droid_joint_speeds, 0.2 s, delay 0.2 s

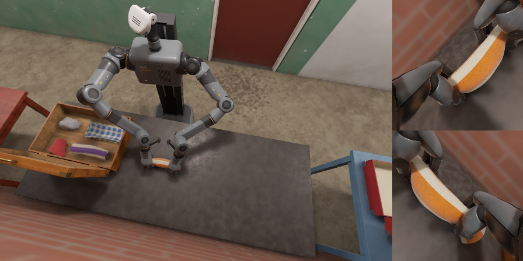R joints 96 35 -127 101 34 -41 119, 589 -13 786, 0 0 -100, 99 13 0, 18, tips 17 28 123, 25 62 125, 6 63 124, -14 58 121. L joints 44 56 -68 104 34 -49 53, 604 138 788, 0 0 -100, -95 32 0, 18, tips 17 -28 124, 25 -63 125, 6 -63 124, -14 -58 121. Torso joints 619. Base. Camera 847 272 1999, -39 -1 -92, -8 100 3

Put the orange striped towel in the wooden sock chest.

[0.09, 0.09, 0.01, 0.11, 0.06, 0.01, -0.08, 0.82, 0.000, 0.000, 0.000, 0.000, 0.000, 0.000, 0.000, 0.000, 0.000, 0.000, 0.000, 0.000, 0.04, 0.05, 0.05, 0.11, 0.05, -0.11, 0.03, 0.85, 0.000, 0.000, 0.000, 0.000, 0.000, 0.000, 0.000, 0.000, 0.000, 0.000, 0.000, 0.000, 0.000, 0.000, 0.000, 0.00]
